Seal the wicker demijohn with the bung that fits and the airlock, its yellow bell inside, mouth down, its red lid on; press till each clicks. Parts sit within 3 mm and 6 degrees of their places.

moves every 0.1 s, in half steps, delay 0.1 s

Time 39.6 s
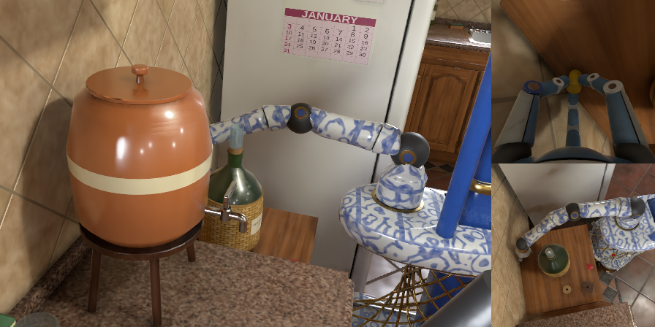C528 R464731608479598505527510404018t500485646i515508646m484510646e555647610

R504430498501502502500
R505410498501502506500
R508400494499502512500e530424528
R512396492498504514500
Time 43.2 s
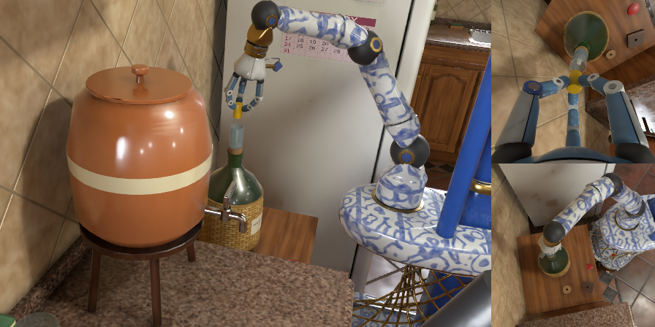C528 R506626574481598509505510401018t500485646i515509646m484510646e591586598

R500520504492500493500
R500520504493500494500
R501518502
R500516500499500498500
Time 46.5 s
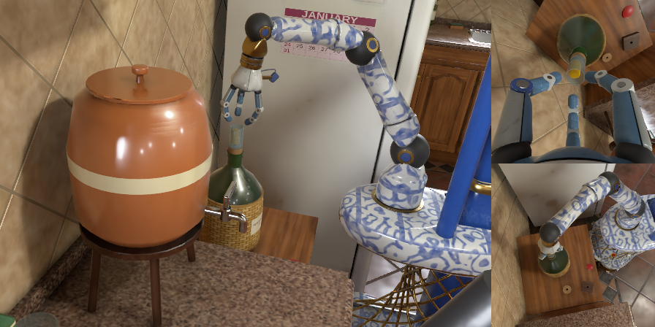C528 R506635575486599505505505400042t500471647i525515647m475515646e590587601

hold
hold
R500498487498500496500t500494500i505503500m496503500
R501498469498500495500t500489500i509505500m491506500
R501500453498500492500t500484500i514508500m486508500
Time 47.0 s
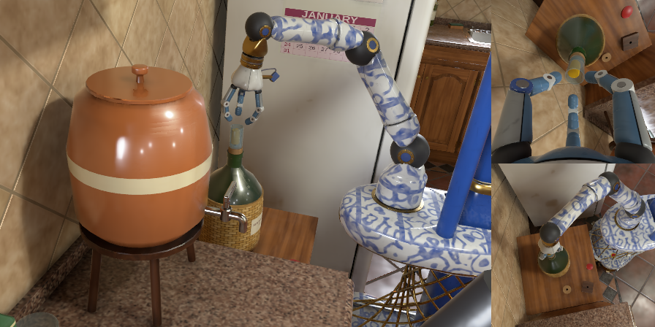C528 R506635574487599504505505400044t500470647i526515647m474515646e589587600

R503502444498500490500t500483500i515509500m484509500
R502502437495500489500t500482500i516510500m483509500
R502502437494500487500t500482500i517510500m483509500
R503502448497500488500t500482500i517510500m484509500
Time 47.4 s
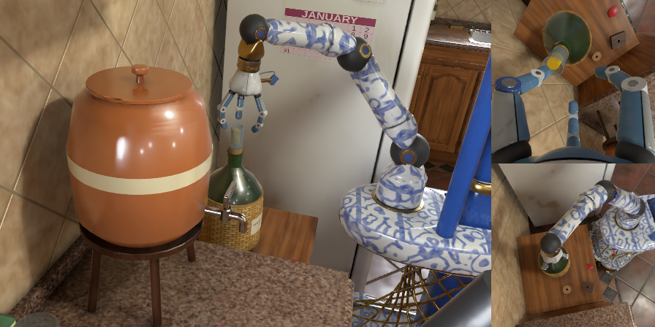C528 R507635562494600502505502400083t500450647i542525647m458525647e583591594

R502502462498500492500t500481500i517509500m484510500
R502500479t500482499i516509499m484510499
Rt500486500i513507499m486508499
Ri508505499
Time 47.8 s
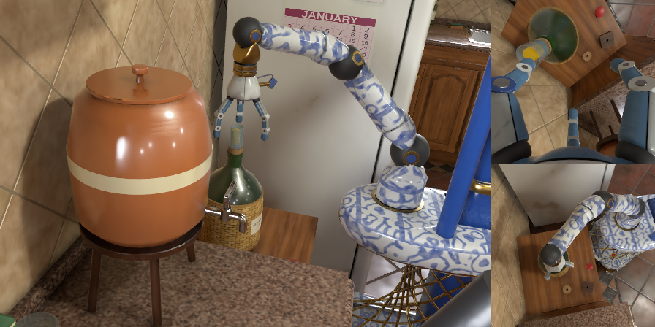C528 R507635554500600501505501400130t500426647i563536647m438536647e577595588

Rt500496500m496502500
hold
hold
hold
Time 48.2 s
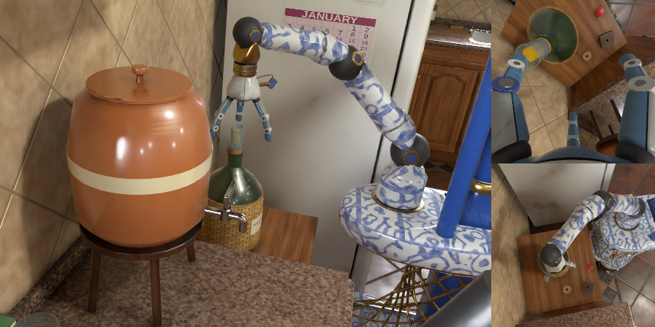C528 R507635554500600500505500400142t500418647i571541646m429541646e577595588

hold
hold
R500510500
R498522501
R496530502
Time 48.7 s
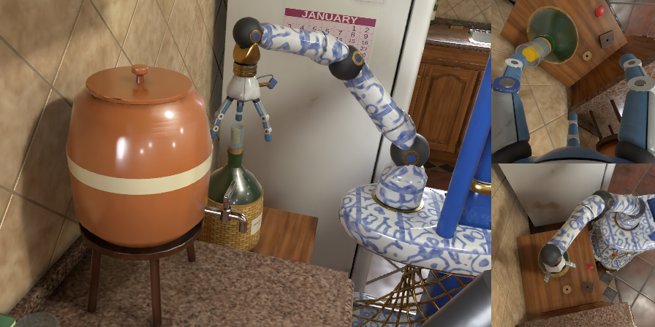C528 R507636554500600500505500400142t500418647i571541646m429541647e577595589

R495530502
R498522501
R500514500
hold
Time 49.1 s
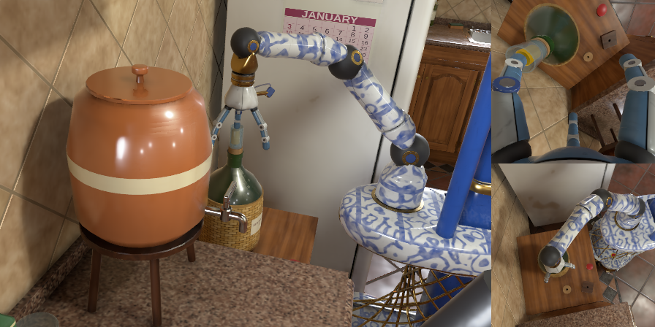C528 R506642554500600500505500400142t500418647i571541646m429541647e577595590

hold
R502500499t500501500
Re499502507
R504500498
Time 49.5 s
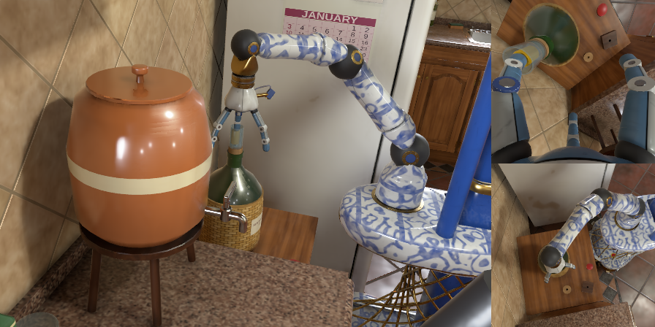C528 R507643554500600501505501400142t500418646i571541646m429541647e578595591

R503500497
hold
R501496497
R500484500
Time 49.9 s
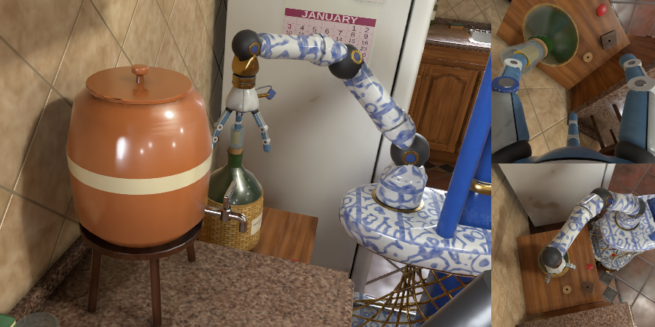C528 R507643553500600501505501400142t500418646i571541646m429541647e577595591

R500472500
R501468502
R501470502
R500482500
